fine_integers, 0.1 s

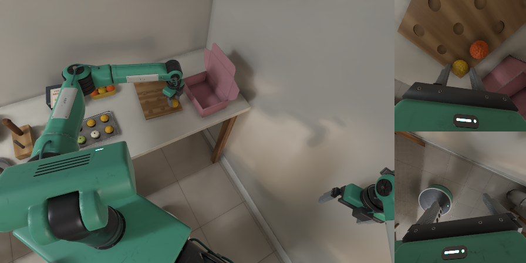R 448 -530 1123, 0 0 -100, 0 -100 0, 110. L 670 231 891, 1 0 -100, 100 -9 1, 48. Base. Camera 79 -161 1785, 48 19 -86, 50 -86 9
44805,-53015,112254,-31398,-4,28,11000,67048,23143,89105,23164,21087,50,4765,0,0,0

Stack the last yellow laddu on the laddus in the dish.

44783,-53016,112260,-31407,-2,13,11000,67076,23138,87718,23147,21061,69,4765,-8,19,-1
